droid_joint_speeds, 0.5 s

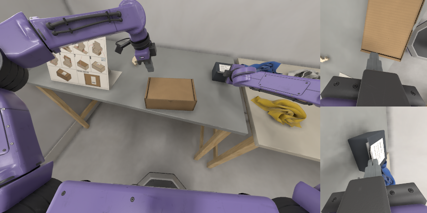R joints 129 49 36 97 -124 -45 11, 702 -353 93, 85 -18 -50, 49 -10 87, 0. L joints 131 25 62 82 -29 -87 -17, 574 80 188, 21 -17 -96, -98 -3 -21, 0. Torso joints 591. Base. Head 4 53. Camera 124 5 499, 60 4 -80, 7 -100 0

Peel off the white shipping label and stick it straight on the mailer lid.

[0.21, -0.01, 0.02, -0.03, 0.38, -0.04, -0.33, 1.00, 0.00, 0.00, 0.00, 0.00, 0.00, 0.00, 0.00, 1.00, 0.001, 0.000, 0.000, 0.000, 0.00, 0.00]
